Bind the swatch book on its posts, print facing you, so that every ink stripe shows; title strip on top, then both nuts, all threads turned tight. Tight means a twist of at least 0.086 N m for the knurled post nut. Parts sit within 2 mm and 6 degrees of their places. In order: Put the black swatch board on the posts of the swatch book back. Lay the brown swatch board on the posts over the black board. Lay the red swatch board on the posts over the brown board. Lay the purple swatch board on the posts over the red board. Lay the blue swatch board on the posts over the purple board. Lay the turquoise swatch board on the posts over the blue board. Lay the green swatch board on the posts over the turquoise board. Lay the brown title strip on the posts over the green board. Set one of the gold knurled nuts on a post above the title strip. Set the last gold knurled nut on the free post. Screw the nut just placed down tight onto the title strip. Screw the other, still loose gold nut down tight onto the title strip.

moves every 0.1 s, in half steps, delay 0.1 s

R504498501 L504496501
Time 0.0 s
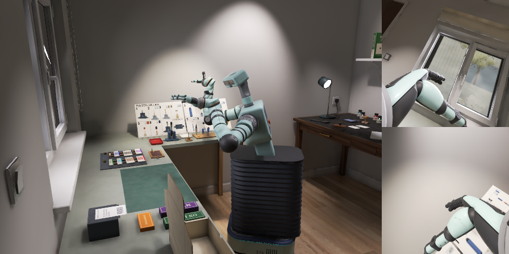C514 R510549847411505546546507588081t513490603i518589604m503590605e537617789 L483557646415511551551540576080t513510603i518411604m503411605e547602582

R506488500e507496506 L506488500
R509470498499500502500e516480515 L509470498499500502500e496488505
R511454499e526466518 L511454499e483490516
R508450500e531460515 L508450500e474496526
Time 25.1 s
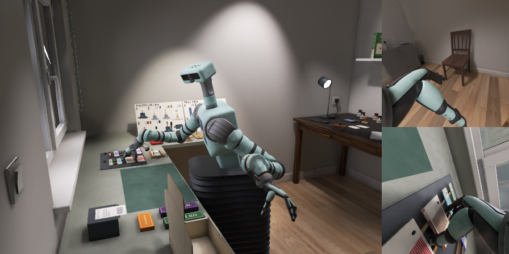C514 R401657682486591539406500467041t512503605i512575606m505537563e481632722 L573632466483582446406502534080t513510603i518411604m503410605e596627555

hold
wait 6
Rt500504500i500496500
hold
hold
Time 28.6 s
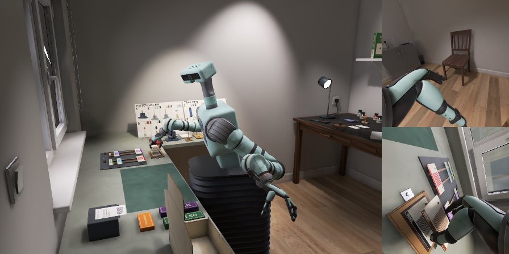C514 R438648714487591539405499470033t513508605i513569605m505538553e525621745 L573632466483582446406502534080t513510603i518411604m503410605e596627555

hold
R501498498
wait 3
R500500500
R498504499500502500500
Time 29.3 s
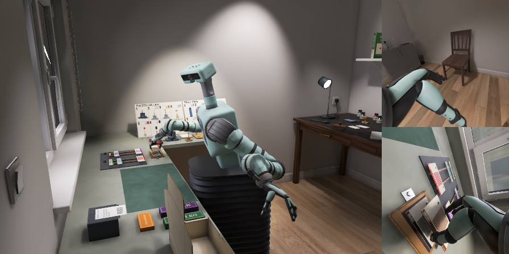C514 R438648714487591539404500470033t513508605i513569605m505538553e525622745 L573632466483582446406502534080t513510603i518411604m503410605e596627555

R498502499
R500500500
R500502500
R500502500
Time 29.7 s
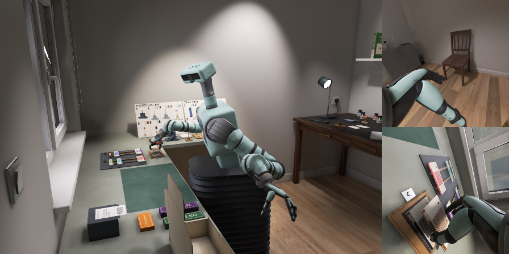C514 R438650714488591539404500471033t513508605i513569605m505538553e525622744 L573632466483582446406502534080t513510603i518411604m503410605e596627555

R500500500
hold
hold
R502500499
R502506499
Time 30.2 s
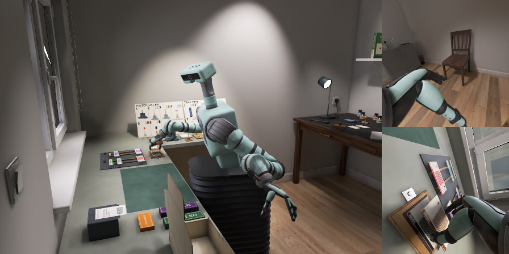C514 R437650714488591539404500471033t513508605i513569605m505538553e525623744 L573632466483582446406502534080t513510603i518411604m503410605e596627555

R502514501
R500518500
R501516498
R502512499t501511499i500490499
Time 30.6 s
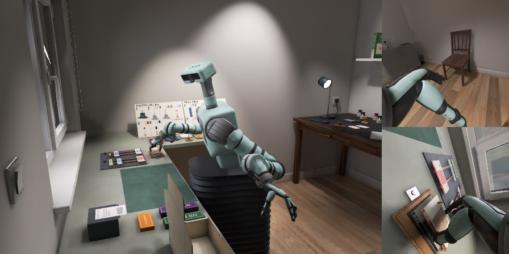C514 R437654714488591539404500471033t513508605i513569605m505538553e526624743 L573632466483582446406502534080t513510603i518411604m503410605e596627555

Rt500504500i500497500
Rt500499500i500501500
R500498500t500499500
Rt500498500i500501500
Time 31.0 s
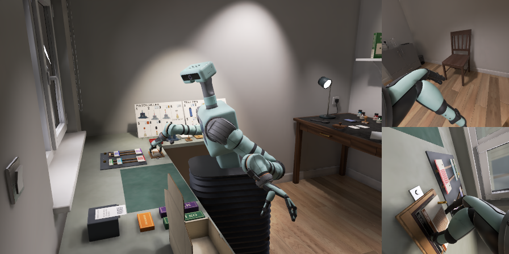C514 R438656714488591540404500471035t513506605i512571605m505538553e526625742 L573632466483582446406502534080t513510603i518411604m503410605e596627555

Rt500498500i500502500
Rt500495500i500506500m500500501
Rt500496500i500505500m500499505
Rt500498500m500498506
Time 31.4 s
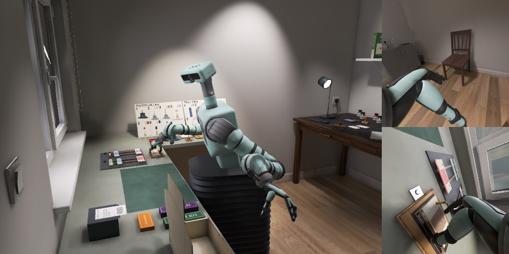C514 R437656714488591539404500471039t512504605i512573605m505538553e526625742 L573632466483582446406502534080t513510603i518411604m503410605e596627555

Rm500499506
Rm500500505
hold
hold
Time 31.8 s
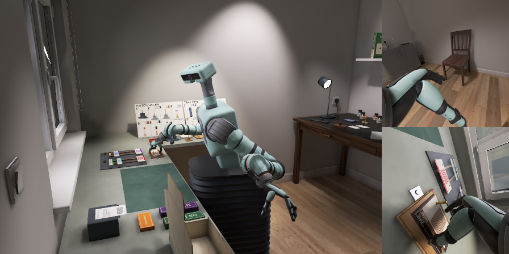C514 R437656714488591539404500471042t512502605i512576605m505536560e526625742 L573632466483582446406502534080t513510603i518411604m503410605e596627555

Rm500500501
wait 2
R502482501
R501466498t500502500i500497500
R495454490t500501500i500498500
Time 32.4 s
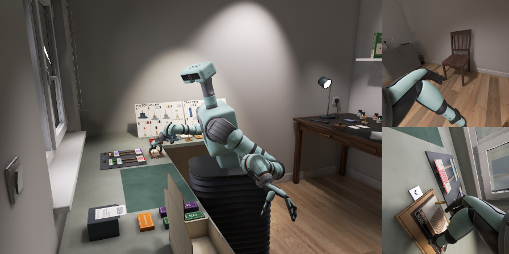C514 R438653714488591539404500471042t513502605i512576605m505536562e525624743 L573632466483582446406502534080t513510603i518411604m503410605e596627555

R485450479498500499500t500506500i500493500m500500499
R469466456t500503500i500498500m500500501
R456488435t500504500i500496500m501500500
R450500429t500501500i500501500m500500501
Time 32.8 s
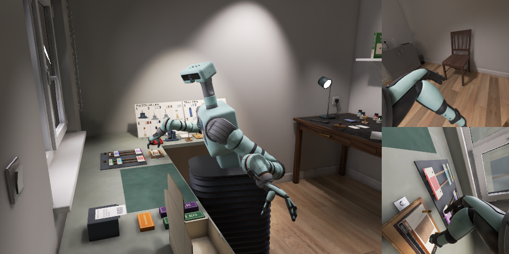C514 R433646706488591539404500471035t513506605i512571605m505536562e511624742 L574632467483582446406502534080t513510603i518411604m503410605e596627555

R452504430498498499500t500499500
R461506439t500499500i500502500
R470508452
R477508464
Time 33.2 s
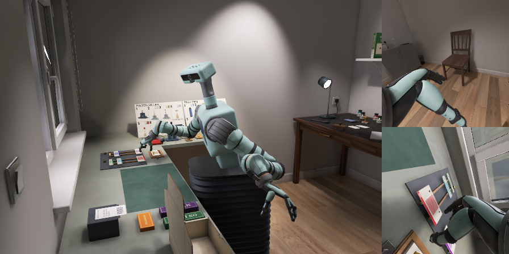C514 R423647694489592539404500471035t512506605i512572605m505536563e498628736 L573632466483582446406502534080t513510603i518411604m503410605e596627555

R484506475498500499500
R493502488
hold
hold
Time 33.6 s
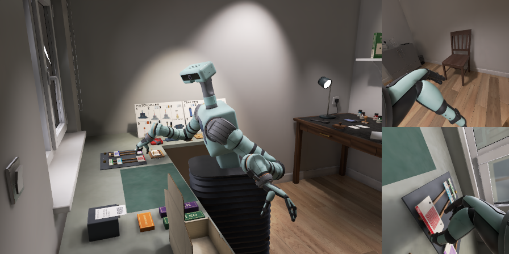C514 R419649688489592538404501471036t512506605i512572605m505536563e492631731 L573632466483582446406502534080t513510603i518411604m503410605e596627555

R496508499
R492520498
R492526498
R494526498499498502500
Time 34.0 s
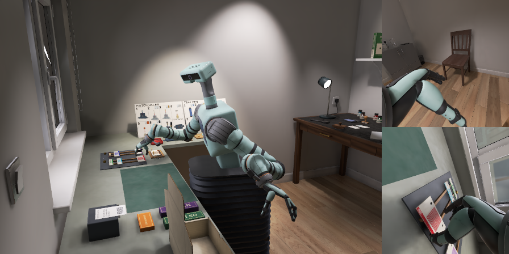C514 R418653687489592538404501471036t512506605i512572605m505536563e493632730 L573632466483582446406502534080t513510603i518411604m503410605e596627555

R498518499
R502508499
R502502499
hold
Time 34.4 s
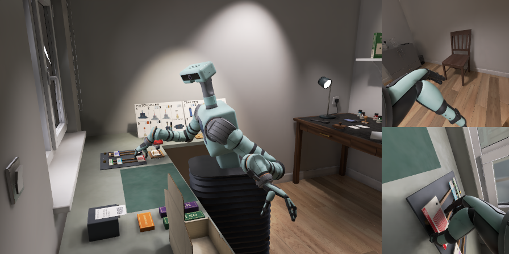C514 R417657687488592537405500470036t512506605i512572605m505536563e494633730 L573632466483582446406502534080t513510603i518411604m503410605e596627555

hold
Rt500502500i500497500
Rt500504500i500495500
Rt500504500
Rt500504500i500495500
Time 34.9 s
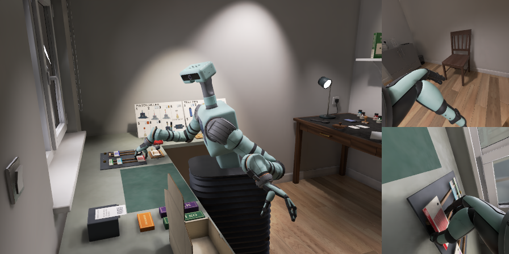C514 R417657687488592537405500470032t512508605i512569605m505536563e494633730 L573632466483582446406502534080t513510603i518411604m503410605e596627555

Rt500504500i500495500
Rt500501500i500498500
Rt501507499i501493499m500500498
Rt501512499i502488499m500500497
R502496501t501514498i502487498
R502488501t500515498i501486498m500500497
R502478501t501515498i501486498m500500497
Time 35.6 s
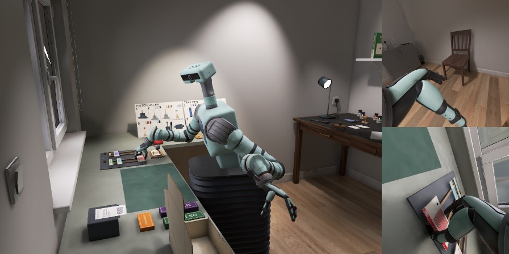C514 R417657687488592537405500470028t513510604i513566605m505537560e494633730 L573632466483582446406502534080t513510603i518411604m503410605e596627555

R503462503
R510448509m500500497
R526446532
R542452556e544472544
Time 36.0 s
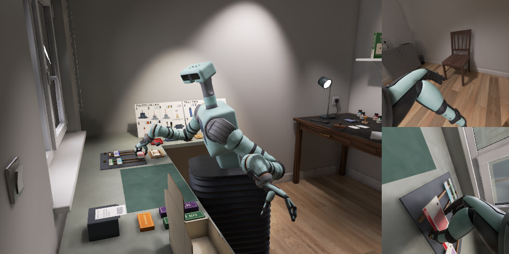C514 R418649688488592537405500470028t513511604i513566605m505537557e492631731 L573632466483582446406502534080t513510603i518411604m503410605e596627555

R555472570m500500498
R559490575
R556498572
R548502564m500501498
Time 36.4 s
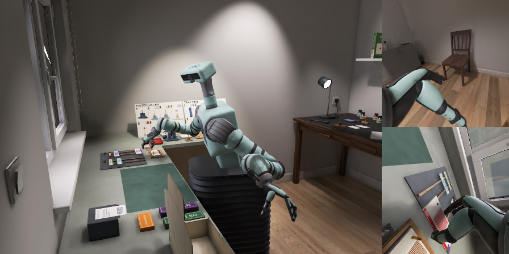C514 R429643702488592537405499470028t513511604i513566605m505537555e507624741 L573632466483582446406502534080t513510603i518411604m503410605e596627555

R536512548501502498500e566496509
R525520530e549508497
R513518514
R503512505
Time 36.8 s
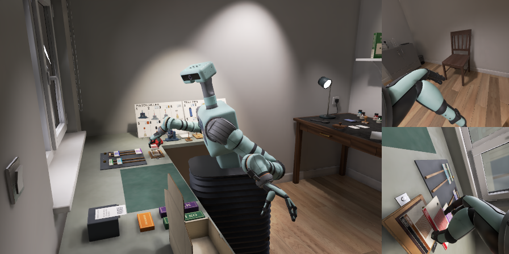C514 R437647713488592537404500470028t513511604i513566605m505538553e524623744 L573632466482582446406502534080t513510603i518411604m503410605e596627555

R500506500
hold
hold
R500502500501500502500
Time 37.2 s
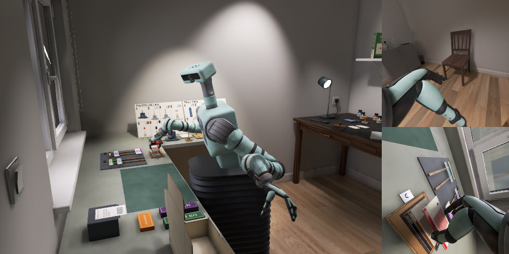C514 R437648714489592537404500471028t513511604i513566605m505538553e524623744 L573632466483582446406502534080t513510603i518411604m503410605e596627555

R500506500501500504500
R501504498501502504500
R501500498
R500500500
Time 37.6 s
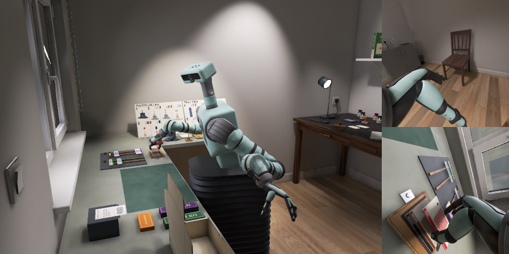C514 R437650713487592538404498471028t513511604i513566605m505538553e525625743 L573632466483582446406502534080t513510603i518411604m503410605e596627555

R500502500
hold
hold
hold
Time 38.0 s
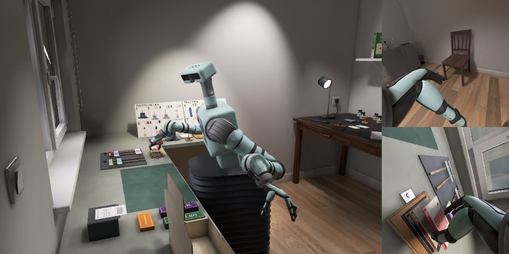C514 R437650714487592538404498471028t513511604i513566605m505538553e525625742 L573632466483582446406502534080t513510603i518411604m503410605e596627555

R501502498
R501506498
R502510501
R502514501
R501514498t503515498
